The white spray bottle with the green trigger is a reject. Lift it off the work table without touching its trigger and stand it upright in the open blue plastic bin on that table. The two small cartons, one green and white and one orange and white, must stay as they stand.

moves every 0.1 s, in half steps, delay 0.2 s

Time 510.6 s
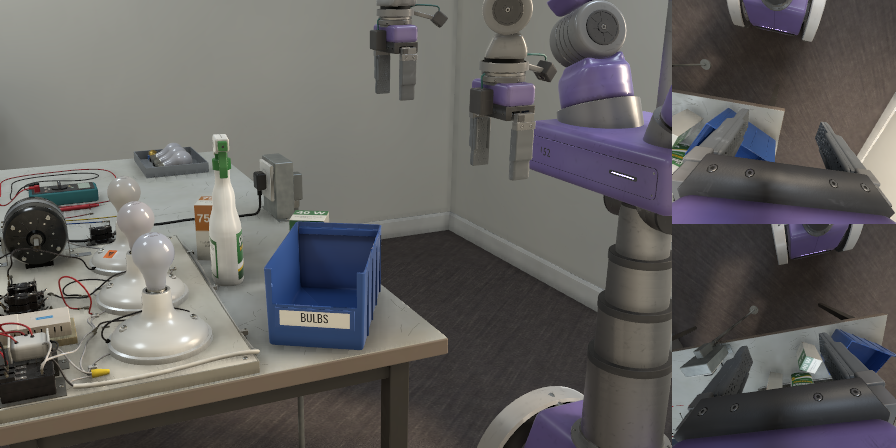C518 R526556617500600500538500408094e583459647 L558572527500600500538500407094e615464521

hold
R490502499496498504500
R476508498493496509500
R460514498487492515500
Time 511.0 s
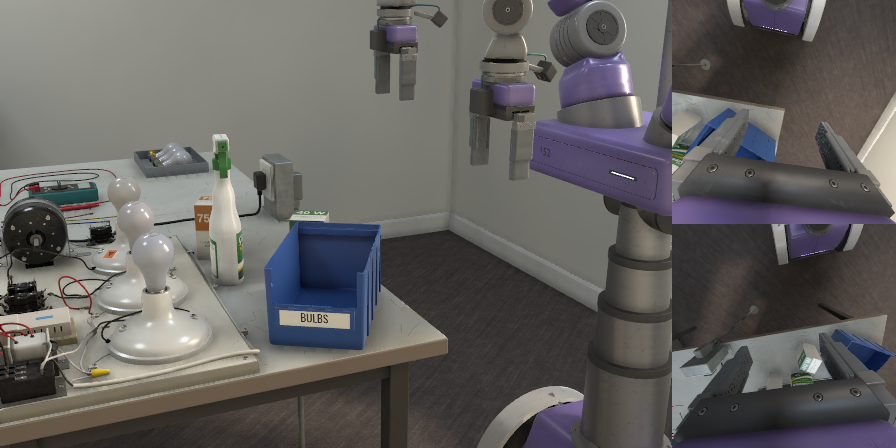C518 R525556617500600500538500408094e583459647 L558572527500600500538500407094e615464521

R443518496482490522497
R433520493479488526500
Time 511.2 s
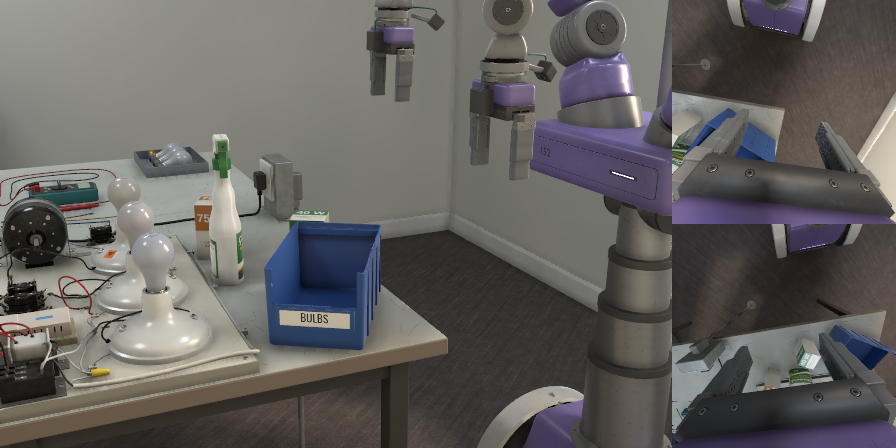C518 R522557617496600496540498408094e582459647 L559572527500600500538500407094e615464521

R431520491477486528491
R433520491477486528500
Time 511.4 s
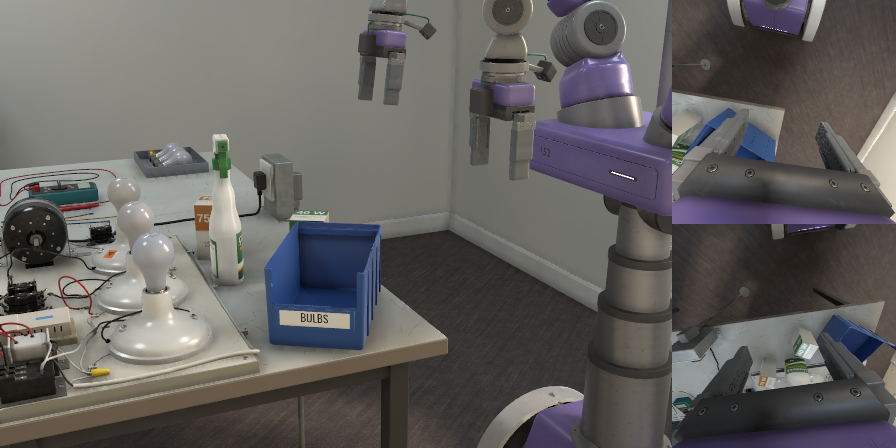C518 R516559616487599489544495410094e581460648 L559572527500600500538500407094e615464521

R433520489477486528488
R433520489477488528500
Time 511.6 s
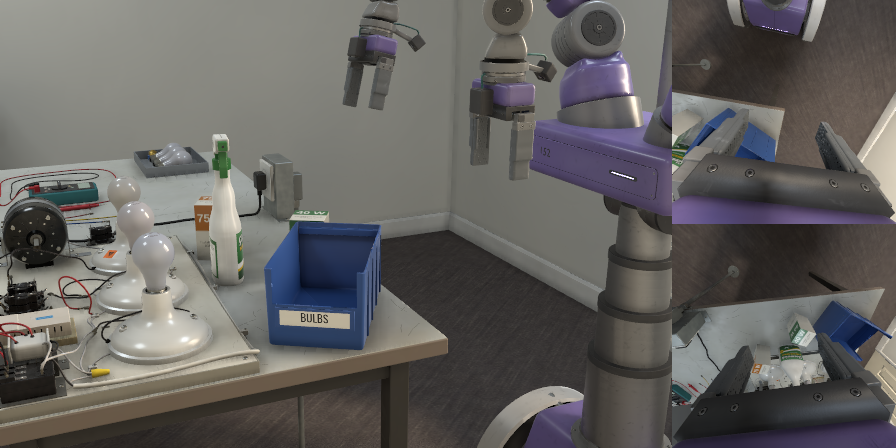C518 R508561615478595479550493413085e579462650 L558572527500600500538500407094e615464521

R433520489477488528494
R434520487477486528500
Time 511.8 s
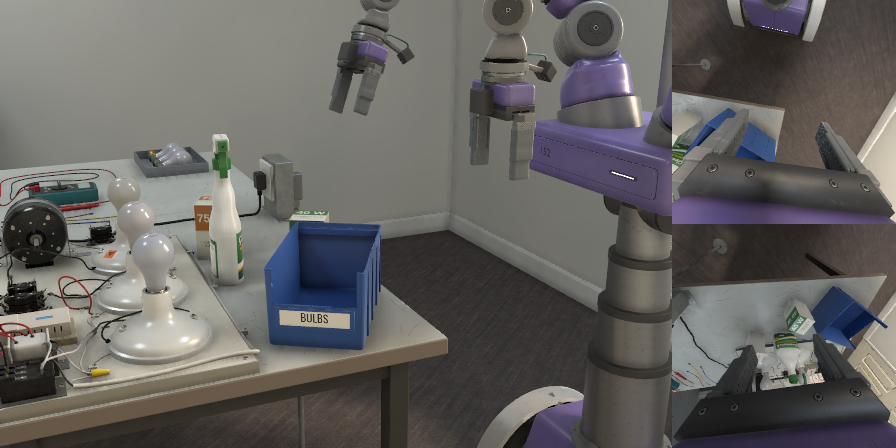C518 R501564614470591470555491417078e576465652 L559572527500600500538500407094e615464521

R434520485477486528493
R434520483477486526500
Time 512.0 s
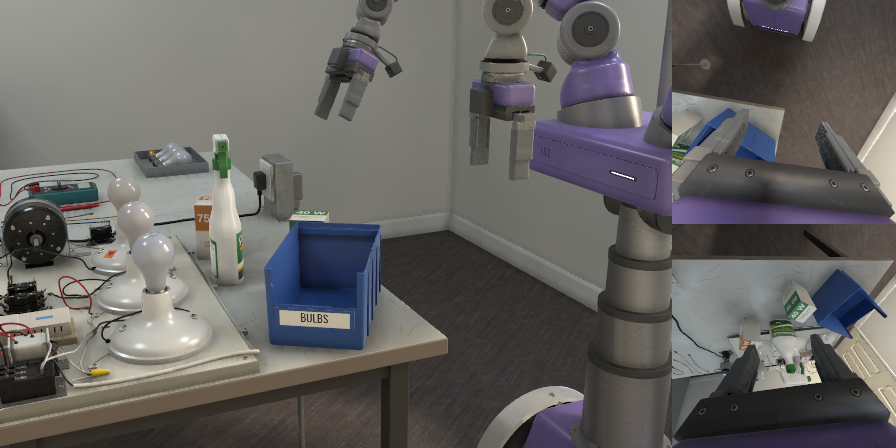C518 R494566613463584461559490420072e572469656 L559572527500600500538500407094e615464521

R436518482477486526495
R438518480477488528500
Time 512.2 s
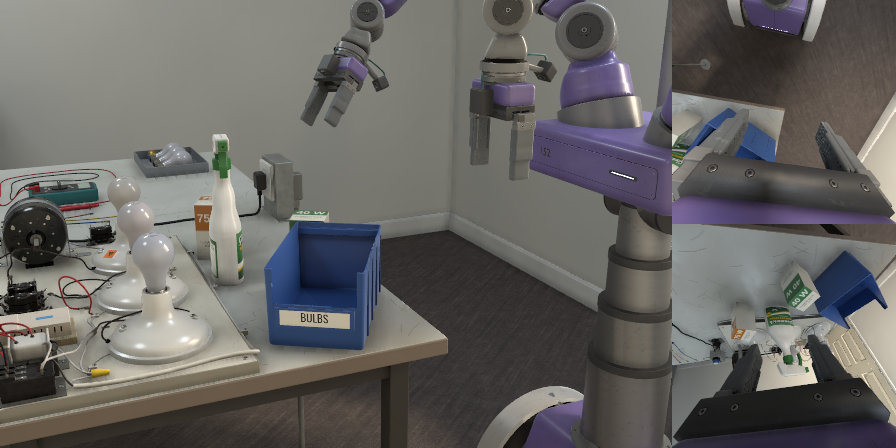C518 R487568611457577453565489424065e568477663 L559572527500600500538500407094e615464521

R439518478477488528500
R441518474475486529500
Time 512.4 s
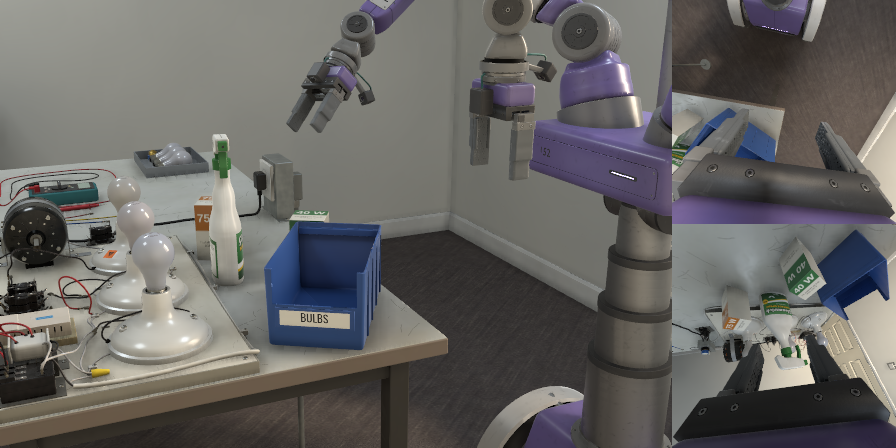C518 R480570609453568444569490429060e564487670 L558572527500600500538500407094e615464521

R441518472475486529500
R445518469477488528500
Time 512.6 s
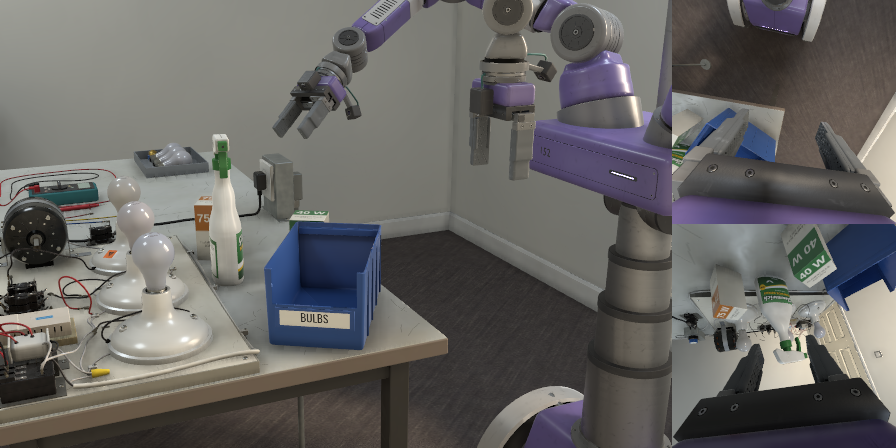C518 R474572607449558437573491433060e561499677 L559572527500600500538500407094e615464521

R448518465477488528500
R456518466478488524500
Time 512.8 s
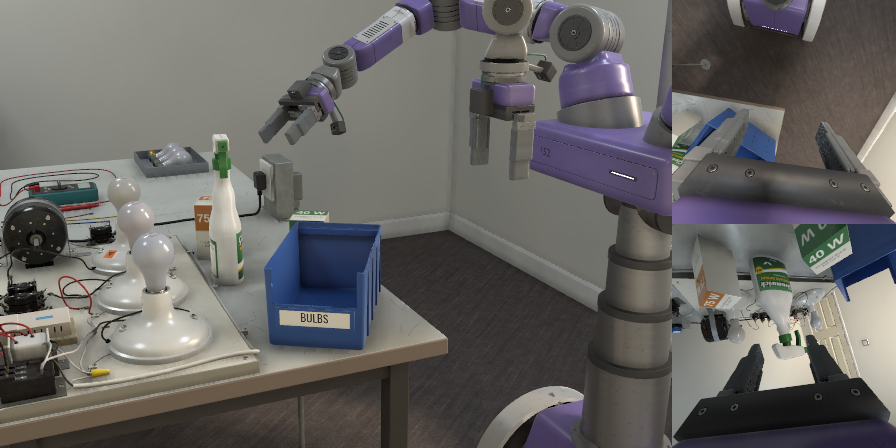C518 R467574604447546429578493437060e558514681 L558572527500600500538500407094e615464521

R467516467482490522500
R477512472488492517500
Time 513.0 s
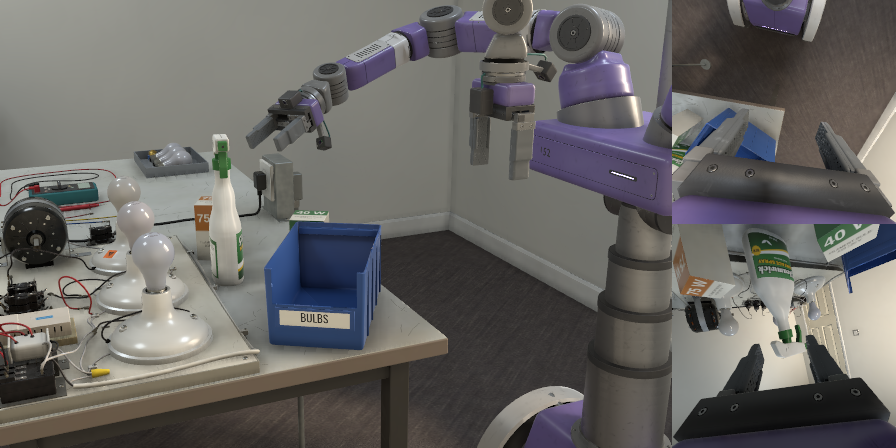C518 R462576600446535423581496441060e556529680 L559572527500600500538500407094e615464521

R486508479491496511500
R493504489495498507500
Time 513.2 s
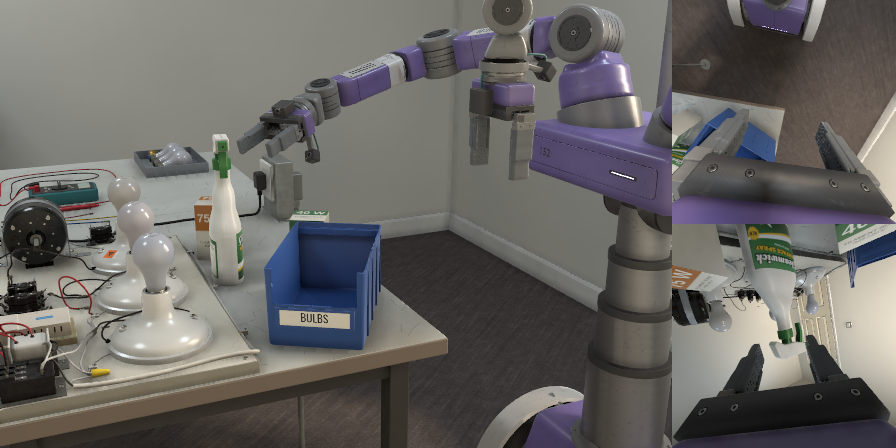C518 R459578597447526420583499444060e555541677 L558572527500600500538500407094e615464521

R497502494
R500500498
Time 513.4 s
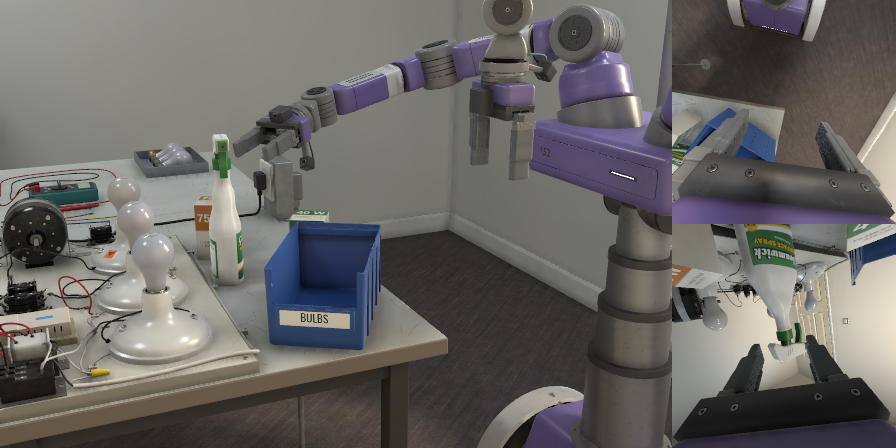C518 R457578595447522418584500446060e554547674 L558572527500600500538500407094e615464521

hold
hold
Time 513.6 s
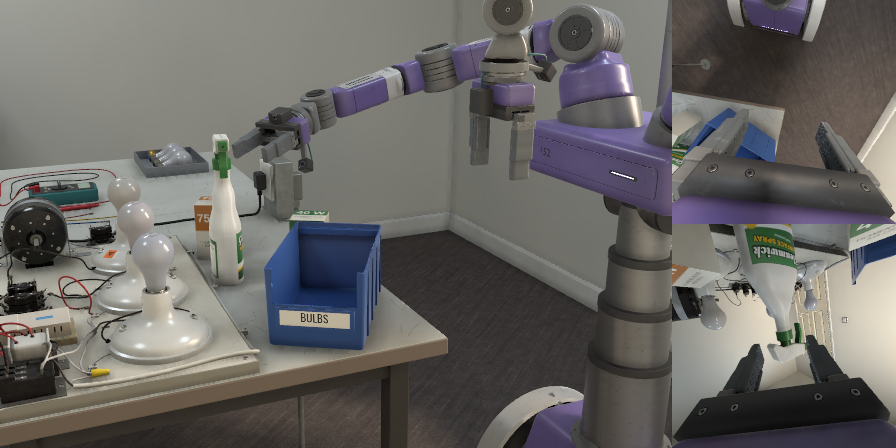C518 R457579595447522418584500446060e554548674 L558572527500600500538500407094e615464521

R498506496
R493512489
R483518474
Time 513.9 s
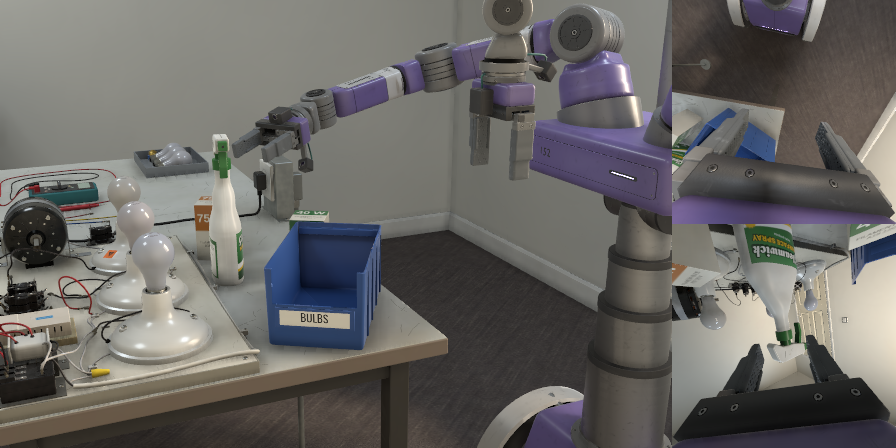C518 R457578595447522418584500446060e554548674 L559572527500600500538500407094e615464521

R474524460
R469522453500498498500
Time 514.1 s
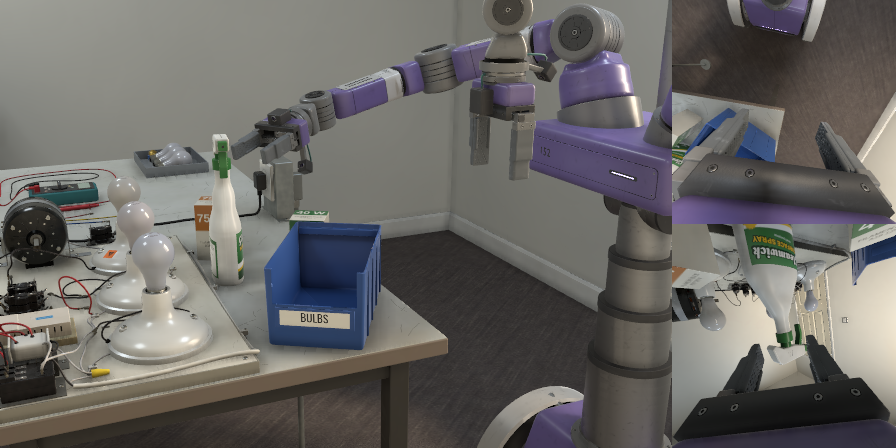C518 R456580594447522418584500446060e554549672 L559572527500600500538500407094e615464521

R469516453
R472508457
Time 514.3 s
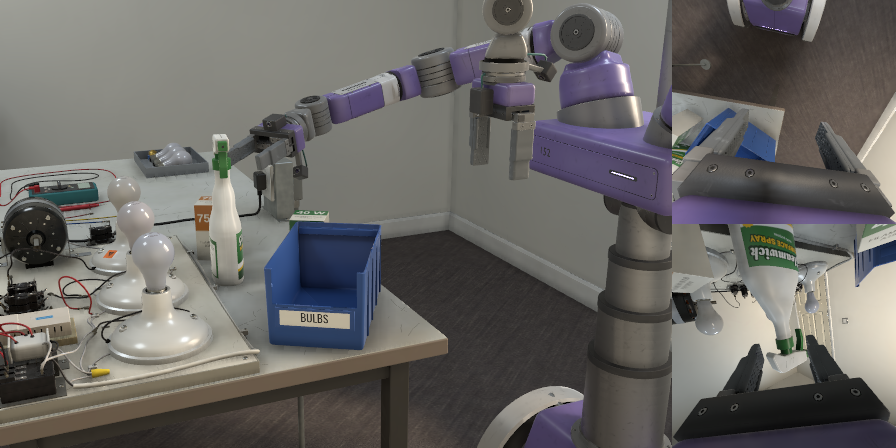C518 R454582590447522418584500446060e551551667 L559572527500600500538500407094e615464521

R476502462
R481500472
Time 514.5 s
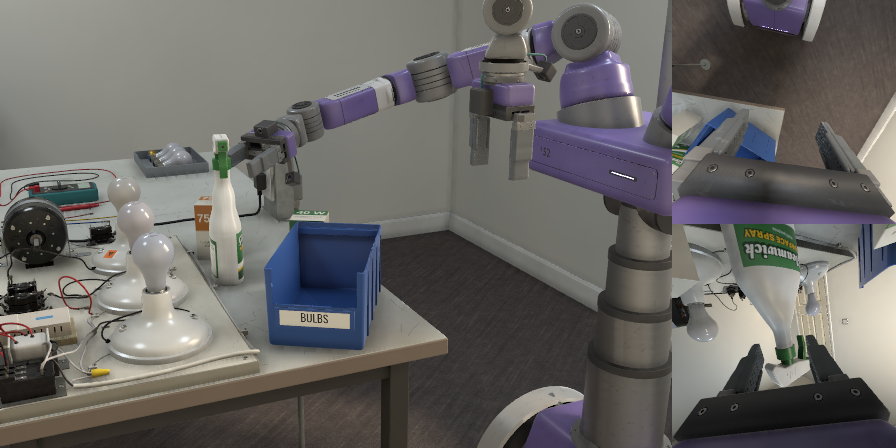C518 R450584584448522417585500447060e548552660 L558572527500600500538500407094e615464521

R486500481500502500500
R493500491
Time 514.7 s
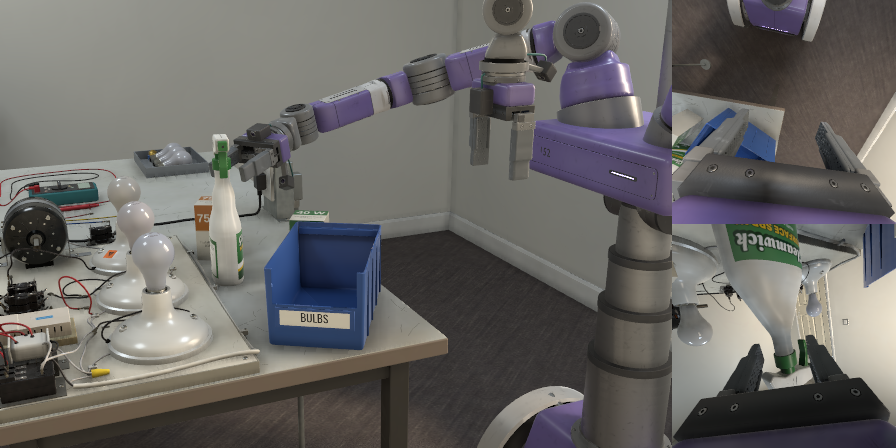C518 R448584580448522417585500447060e546552654 L558572527500600500538500407094e615464521

hold
R500500500
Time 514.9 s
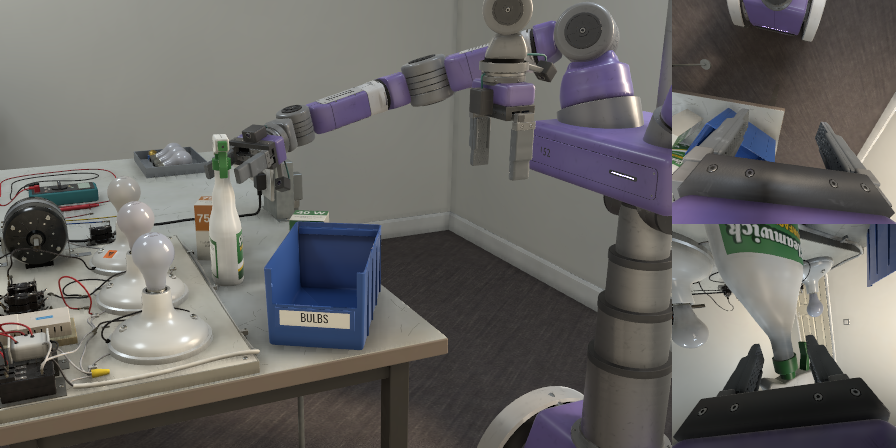C518 R446584578448522418584499446060e545552651 L558572527500600500538500407094e615464521

R500500500500500500460
R500500500500500500460
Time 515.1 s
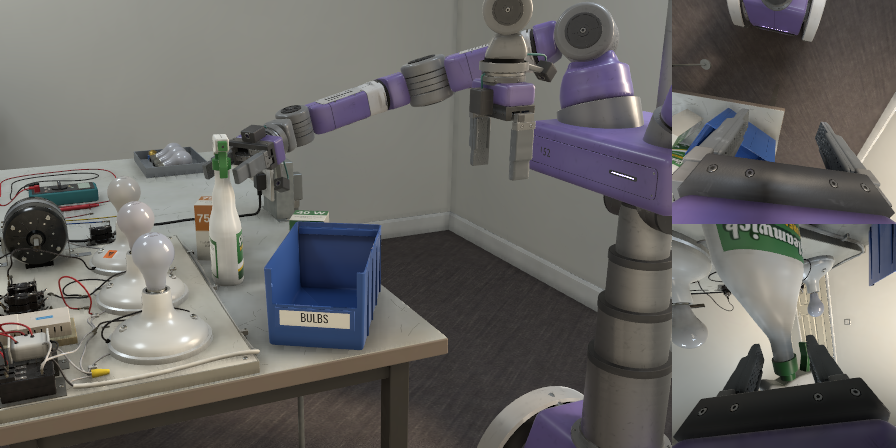C518 R446584577447522418584499446060e545552650 L559572527500600500538500407094e615464521

R500500500500500500460
R500500500500500500460
R500500500500500500460
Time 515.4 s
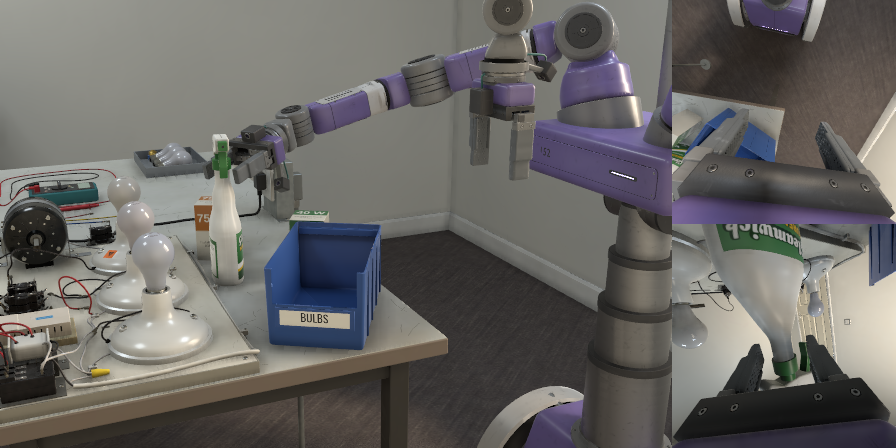C518 R446584577448522418584499446056e545552650 L558572527500600500538500407094e615464521

R500500500500500500468
hold
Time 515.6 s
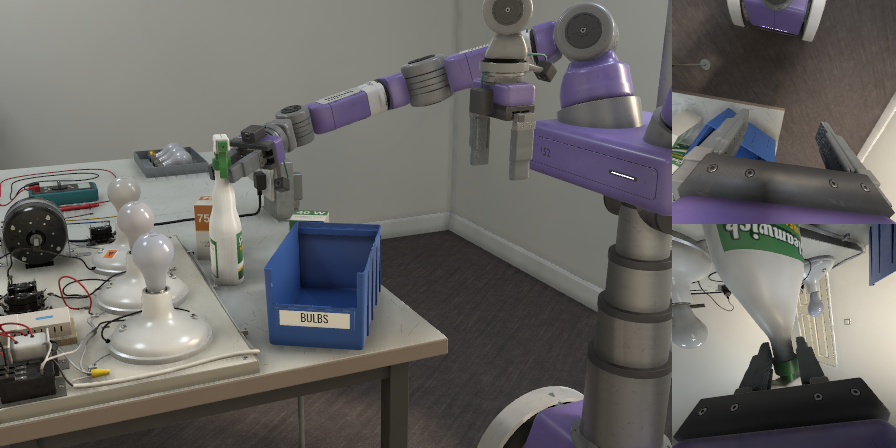C518 R446584577447522418584499446032e545552650 L558572527500600500538500407094e615464521

hold
R500486500
R500470498
R500438500
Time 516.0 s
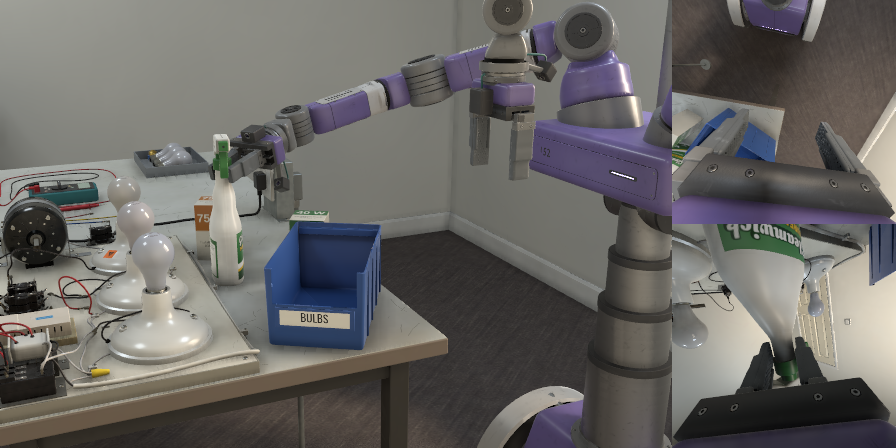C518 R446584578447522418584499446032e545552650 L558572527500600500538500407094e615464521

R502416500
R500396502
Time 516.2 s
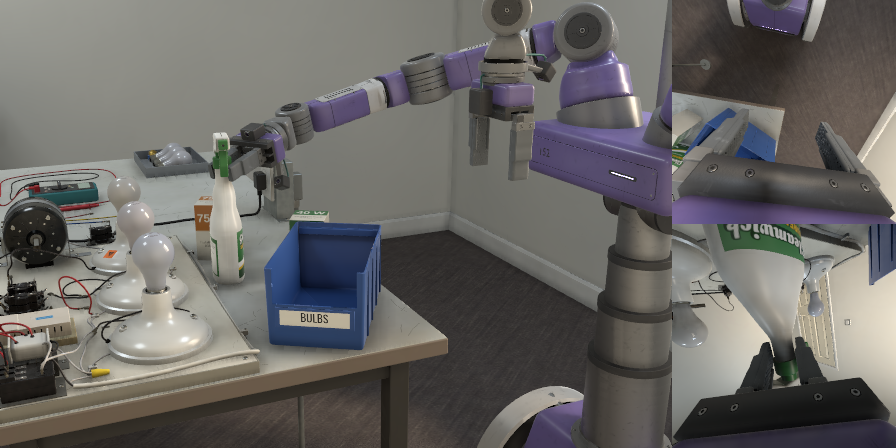C518 R446582577448523418584499446032e545551652 L558572527500600500538500407094e615464521

R502390500
R504388496
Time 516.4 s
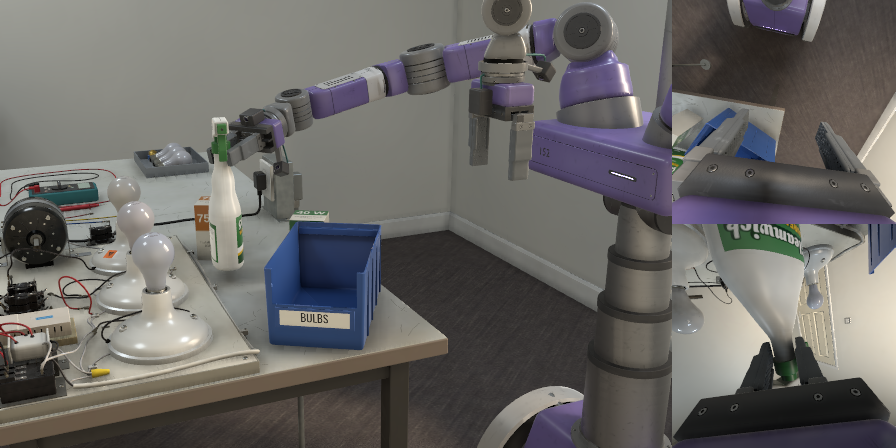C518 R446574578447523418584499446032e544545654 L558572527500600500538500407094e615464521

R509394491
R527408473498502502500
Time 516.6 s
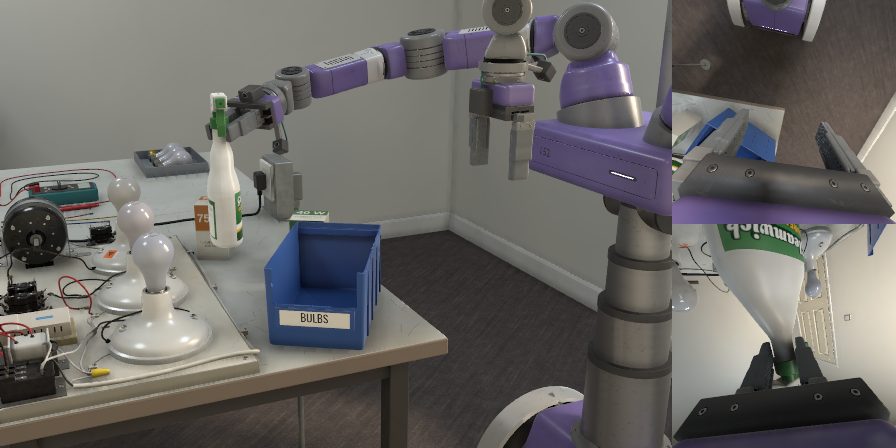C518 R446563578448523418584499446032e544537657 L558572527500600500538500407094e615464521

R548428455498506502500
R566458439498506502500
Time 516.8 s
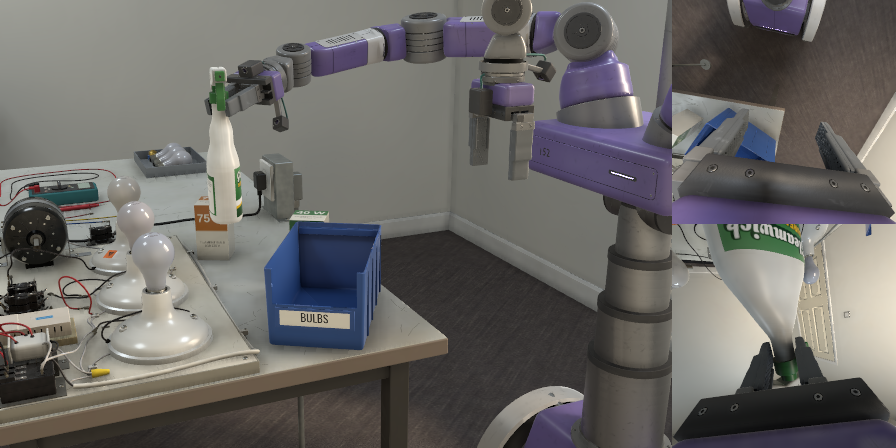C518 R447552577448523418584499446032e544529658 L558572527500600500538500407094e615464521

R574480432498506502500
R577494430498508500500
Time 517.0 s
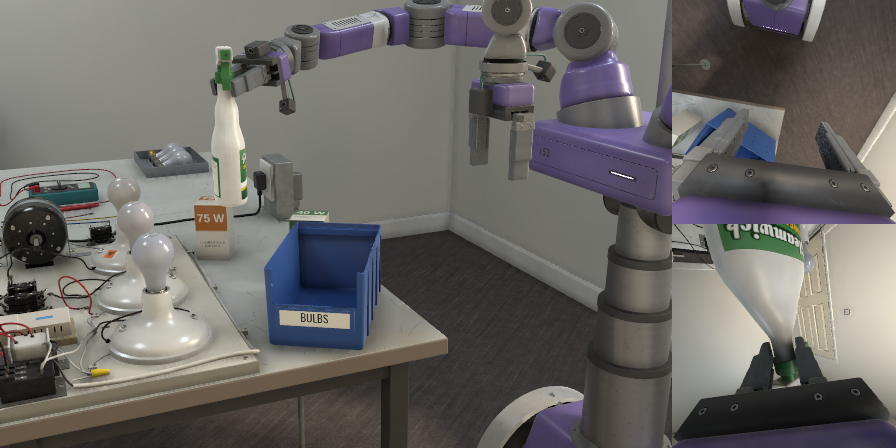C518 R451544572446522419583500444032e545522661 L558572527500600500538500407094e615464521

R577496430498508500500
R575496430500506500500
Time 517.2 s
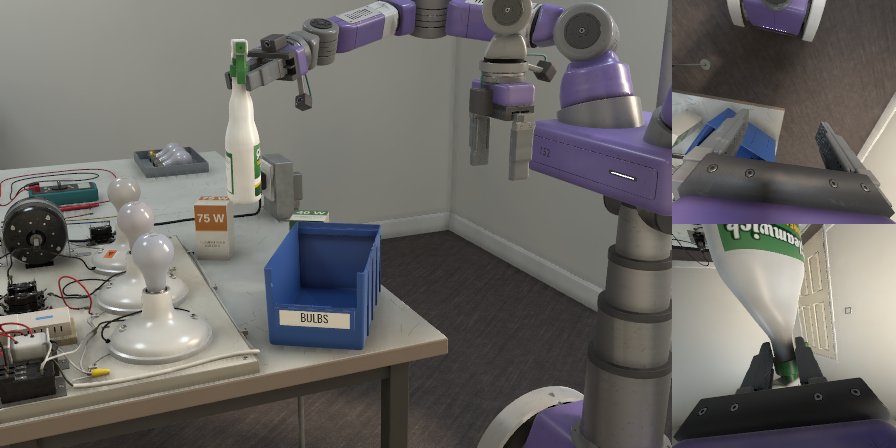C518 R459542565443522420582500442032e546517662 L558572527500600500538500407094e615464521

R575496428500506500500
R575496428498508500500
